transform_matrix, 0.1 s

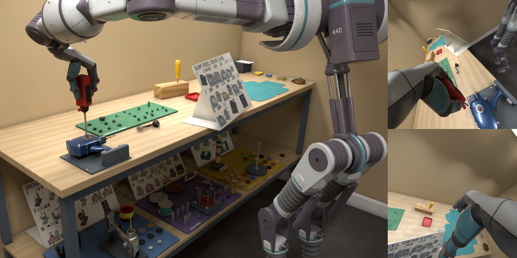R 598 68 567, 0 0 -100, 100 0 0, 119, tips 21 -14 152, 30 130 154, 6 130 155. L 356 788 221, -1 3 -100, -46 89 3, 35, tips 29 -29 153, 29 -86 154, 6 -82 154. Base. Camera -923 989 584, 83 -42 -37, -44 -90 3
right matrix: 0.002 1.000 0.002 0.598 1.000 -0.002 0.000 0.068 0.000 0.002 -1.000 0.567; gripper: 0.119; thumb: 0.021 -0.014 0.152; index: 0.030 0.130 0.154; middle: 0.006 0.130 0.155
left matrix: -0.887 -0.462 -0.011 0.356 -0.462 0.886 0.029 0.788 -0.004 0.031 -1.000 0.221; gripper: 0.035; thumb: 0.029 -0.029 0.153; index: 0.029 -0.086 0.154; middle: 0.006 -0.082 0.154
base: 0.000 0.000 0.000

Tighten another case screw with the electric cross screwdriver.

right matrix: 0.002 1.000 0.002 0.597 1.000 -0.002 0.000 0.068 0.000 0.002 -1.000 0.567
left matrix: -0.814 -0.581 -0.015 0.356 -0.581 0.813 0.028 0.788 -0.004 0.031 -1.000 0.225; gripper: 0.021; thumb: 0.017 -0.063 0.141; index: 0.030 -0.062 0.147; middle: 0.007 -0.078 0.152
